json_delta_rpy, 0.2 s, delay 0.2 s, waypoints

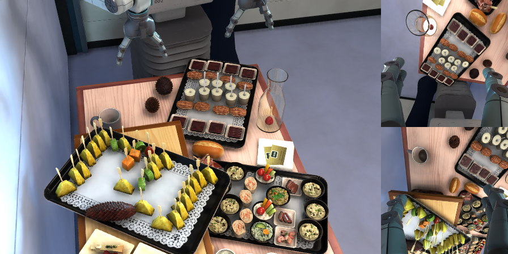R 555 -260 394, 0 -1 -100, -1 100 -1, 126, tips 0 -74 146, 12 72 147, -12 72 147. L 555 107 413, 0 0 -100, 0 -100 0, 126, tips 0 75 145, 12 -74 147, -12 -74 147. Camera 1721 -518 1354, -64 23 -74, 34 94 1

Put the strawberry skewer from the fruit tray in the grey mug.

{"right": {"position": {"x": 11.9, "y": 6.2, "z": -5.1}, "rotation": {"roll": -3.7, "pitch": 0.4, "yaw": 13.4}, "grip": 0.76, "thumb": {"thumb_x": 0.0, "thumb_y": 15.5, "thumb_z": 0.2}, "index": {"index_x": 0.0, "index_y": -19.7, "index_z": 0.2}, "middle": {"middle_x": 0.0, "middle_y": -19.7, "middle_z": 0.2}}, "left": {"position": {"x": -0.9, "y": 0.7, "z": 1.0}, "rotation": {"roll": 0.0, "pitch": -0.1, "yaw": 0.0}}}
